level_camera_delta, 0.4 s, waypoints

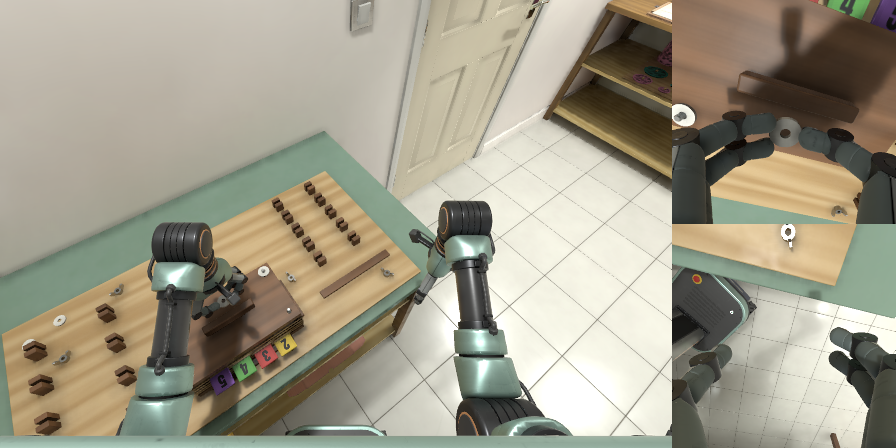R 218 691 334, 0 100 0, 62 0 78, 87, tips 0 -56 146, 12 48 147, -12 49 147. L -241 679 280, 0 100 1, -65 0 -76, 18, tips 0 20 130, 12 -14 131, -12 -15 131. Base. Head 0 54. Camera 1641, 0 81 58, 100 0 0

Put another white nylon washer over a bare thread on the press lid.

R500500501500500500469t500514500i500481500m500481500 L462500412499511500485t500493497i500504498m500506497 B500500500
